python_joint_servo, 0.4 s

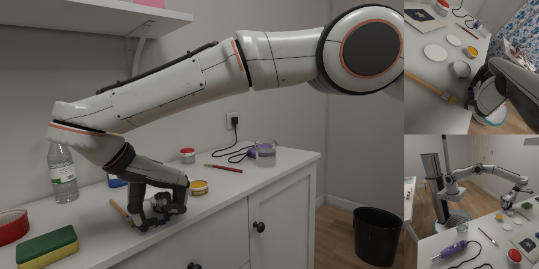R joints 2 62 44 -72 125 90, 715 -142 798, -1 -2 -100, -70 -71 2, 4, tips 24 47 155, 26 83 156, 9 62 93, -14 58 83, -30 58 75. Torso joints 408. Camera 555 318 1095, 11 -98 -19, -99 -10 -7
arm.servo_j([0.038, 1.075, 0.773, -1.250, 2.184, 1.569])
arm.gripper.move(0.004)
arm.move_thumb(0.024, 0.047, 0.155)
arm.move_index(0.026, 0.083, 0.156)
arm.move_middle(0.009, 0.062, 0.093)
arm.move_ring(-0.014, 0.058, 0.083)
arm.move_little(-0.030, 0.058, 0.075)
torso.move(0.408)

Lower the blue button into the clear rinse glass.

arm.servo_j([0.050, 1.022, 0.823, -1.253, 2.181, 1.559])
arm.gripper.move(0.000)
arm.move_thumb(0.025, 0.050, 0.153)
arm.move_index(0.026, 0.080, 0.155)
arm.move_middle(0.009, 0.063, 0.092)
arm.move_ring(-0.015, 0.060, 0.082)
arm.move_little(-0.030, 0.057, 0.075)
